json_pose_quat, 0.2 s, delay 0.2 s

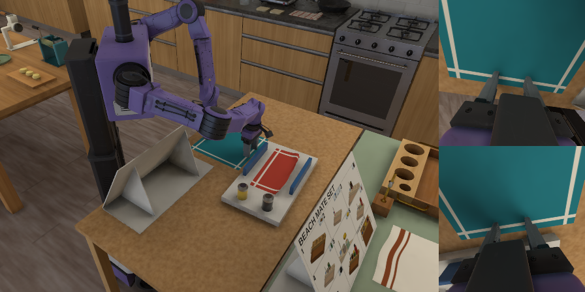R 515 -138 813, 0 0 -100, 70 71 0, 54. L 359 16 813, 0 0 -100, -70 -71 0, 54. Base. Camera 187 -1240 1724, 13 78 -61, 99 -17 0
{"right": {"position": [0.515, -0.138, 0.813], "rotation": [0.002, -0.380, -0.925, 0.000], "gripper": 0.054}, "left": {"position": [0.359, 0.016, 0.813], "rotation": [0.002, 0.925, -0.381, 0.002], "gripper": 0.054}, "base": [0.000, 0.000, 0.000]}

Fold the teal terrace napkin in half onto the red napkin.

{"right": {"position": [0.515, -0.138, 0.810], "rotation": [0.001, -0.380, -0.925, -0.001]}, "left": {"position": [0.360, 0.016, 0.811], "rotation": [0.003, 0.925, -0.381, 0.003]}}
